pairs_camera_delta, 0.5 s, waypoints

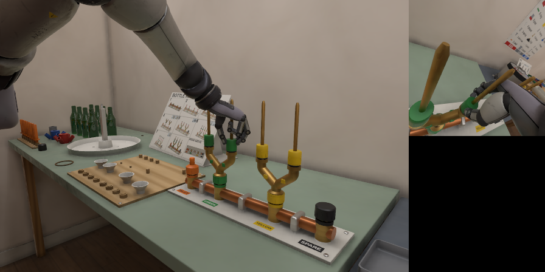R 68 10 686, 5 90 43, 100 -5 -2, 19, tips 13 23 104, 20 55 104, 6 54 105, -8 37 46. Base. Camera 318, -1 -98 -20

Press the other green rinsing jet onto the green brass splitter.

position x=-1 y=-5 z=-2 rotation rx=-0.4 ry=-0.1 rz=+0.9 grip=-15 thumb thumb_x=+3 thumb_y=+29 thumb_z=-12 index index_x=-2 index_y=-12 index_z=-4 middle middle_x=-1 middle_y=-15 middle_z=-6 ring ring_x=+0 ring_y=+0 ring_z=+0 | base forward=+0 left=+0 turn_left=+0.0
